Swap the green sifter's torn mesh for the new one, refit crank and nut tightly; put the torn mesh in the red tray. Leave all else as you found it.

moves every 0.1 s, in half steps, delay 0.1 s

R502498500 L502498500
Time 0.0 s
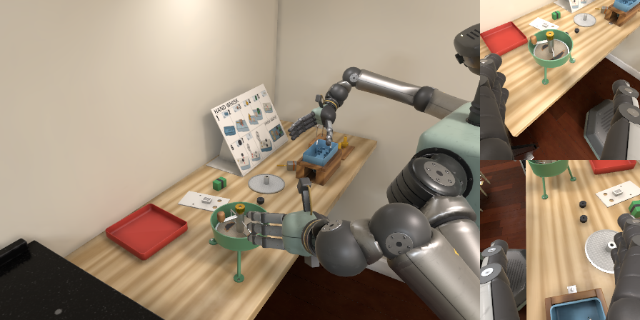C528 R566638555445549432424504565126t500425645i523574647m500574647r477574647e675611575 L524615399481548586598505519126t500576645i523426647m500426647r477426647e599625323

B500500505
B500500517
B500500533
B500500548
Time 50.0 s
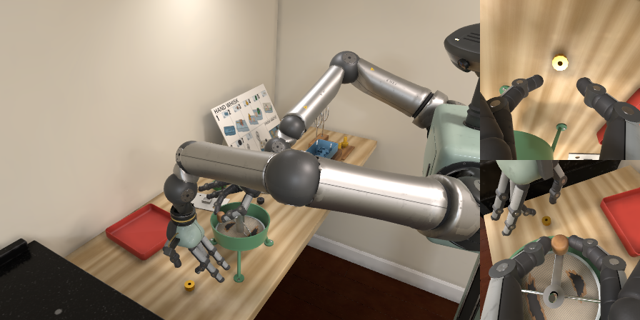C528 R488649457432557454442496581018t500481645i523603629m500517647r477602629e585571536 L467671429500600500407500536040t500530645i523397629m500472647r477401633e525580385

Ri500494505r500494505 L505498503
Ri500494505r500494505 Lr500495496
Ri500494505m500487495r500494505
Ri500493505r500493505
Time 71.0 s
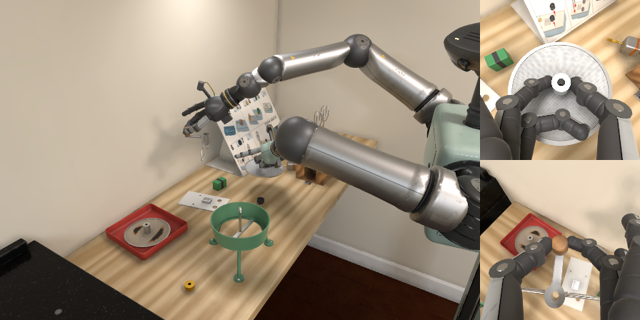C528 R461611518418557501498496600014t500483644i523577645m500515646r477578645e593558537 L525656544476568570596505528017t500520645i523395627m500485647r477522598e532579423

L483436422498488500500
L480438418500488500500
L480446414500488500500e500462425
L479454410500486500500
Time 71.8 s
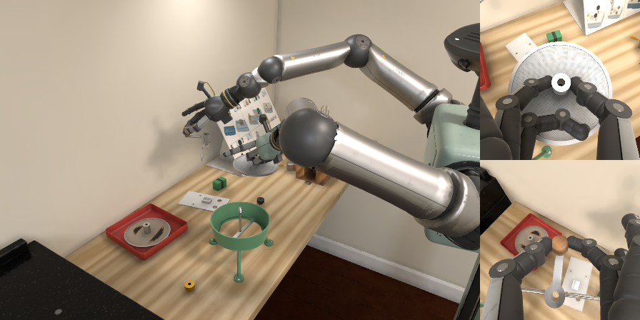C528 R461611518418557501498496600014t500483644i523577645m500515646r477578645e593559537 L514634506463567564589505546017t500520645i523395627m500485647r477522598e531564388

L478500402500486498500e509504419
L478508402500486500500e511510419
L478514402500484500500e512518423
L479520406498486500500e512524425
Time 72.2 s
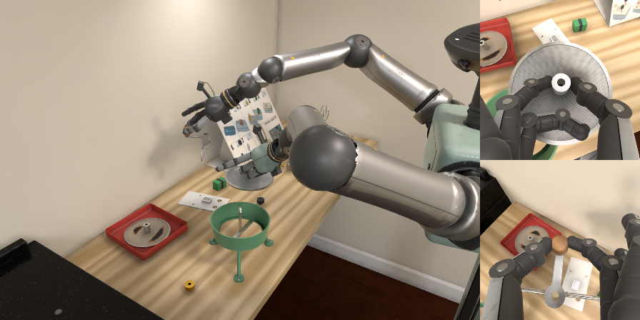C528 R461611518418557501498496600014t500483644i523577645m500515646r477578645e593559537 L509634485456568559583505556017t500520645i523395627m500485647r477522598e533564370

L480520416498488500500e513526431
L482518428500488500500e513526443
L489512447500490500500
L494508464
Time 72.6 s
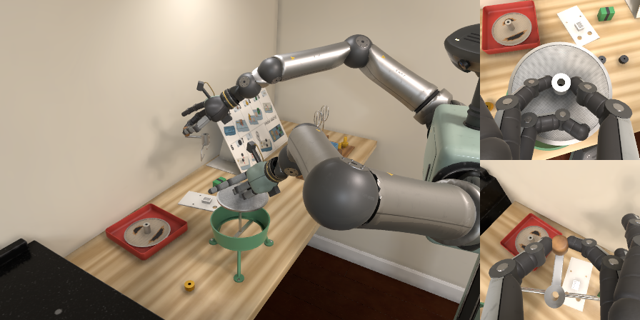C528 R461611518418557501498496600014t500483644i523577645m500515646r477578645e593559537 L503639464450568554576504564017t500520645i523395627m500485647r477522598e537570352

L497502484498498500500
L501500496
hold
hold
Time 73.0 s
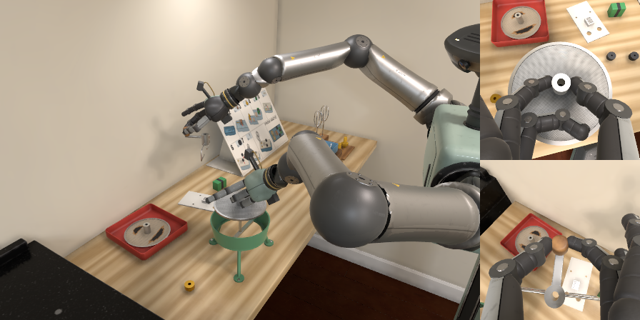C528 R461611518418557501498496600014t500483644i523577645m500515646r477578645e593559537 L502640461450568553575505566017t500520645i523395627m500485647r477522598e537571350

hold
hold
L505496503
hold
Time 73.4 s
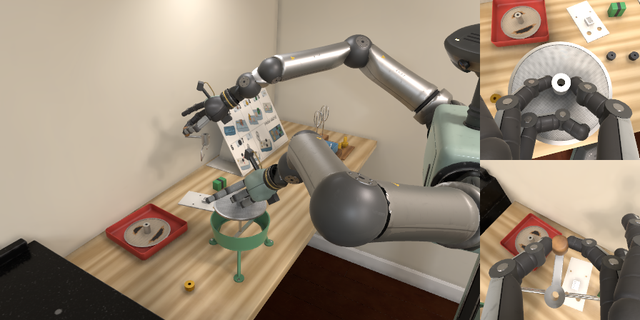C528 R461611518418557501498496600014t500483644i523577645m500515646r477578645e593559537 L502640461450568553575505566017t500520645i523395627m500485647r477522598e537571350

hold
hold
L502500502
L503504504
